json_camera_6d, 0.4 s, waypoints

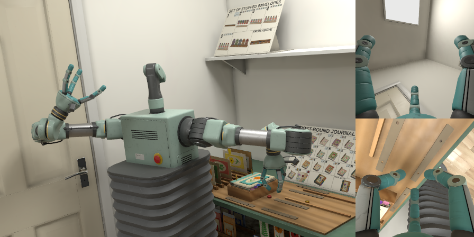R 420 295 1786, 11 98 18, -77 20 -60, 40, tips 0 -28 147, 24 14 146, -24 14 146. L -348 -158 1560, 55 -83 1, 83 55 2, 142, tips 0 82 147, 71 -41 147, -71 -41 147. Base. Camera 756, -11 -98 -17
{"right": {"position": [0.420, 0.295, 1.786], "rotation": [0.627, 0.072, -0.776, -0.771, 0.198, -0.605], "gripper": 0.040, "thumb": [0.000, -0.028, 0.147], "index": [0.024, 0.014, 0.146], "middle": [-0.024, 0.014, 0.146]}, "left": {"position": [-0.348, -0.158, 1.560], "rotation": [0.021, -0.001, -1.000, 0.832, 0.554, 0.016], "gripper": 0.142, "thumb": [0.000, 0.082, 0.147], "index": [0.071, -0.041, 0.147], "middle": [-0.071, -0.041, 0.147]}, "base": [0.000, 0.000, 0.000]}

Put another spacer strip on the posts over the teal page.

{"right": {"position": [0.418, 0.353, 1.753], "rotation": [0.625, 0.074, -0.777, -0.773, 0.193, -0.604], "gripper": 0.040, "thumb": [0.000, -0.028, 0.147], "index": [0.024, 0.014, 0.146], "middle": [-0.024, 0.014, 0.146]}, "left": {"position": [-0.349, -0.157, 1.560], "rotation": [0.020, -0.011, -1.000, 0.833, 0.552, 0.011], "gripper": 0.142, "thumb": [0.000, 0.082, 0.147], "index": [0.071, -0.041, 0.147], "middle": [-0.071, -0.041, 0.147]}, "base": [0.000, 0.000, 0.001]}
